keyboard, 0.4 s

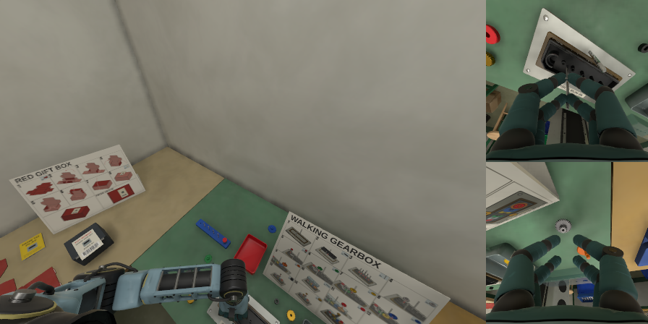R 380 726 -83, -26 95 -17, 57 1 -82, 17, tips 19 -17 131, 19 17 131, -19 17 131, -19 -17 131. L -29 700 85, -2 99 -14, 100 0 -10, 0, tips 19 8 131, 19 -8 131, -19 -6 131, -19 6 131. Base. Camera 780, 0 65 76, 100 0 0

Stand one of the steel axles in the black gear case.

L> a5 f7 i1 j1 middle 0 -1 0 ring 0 1 0
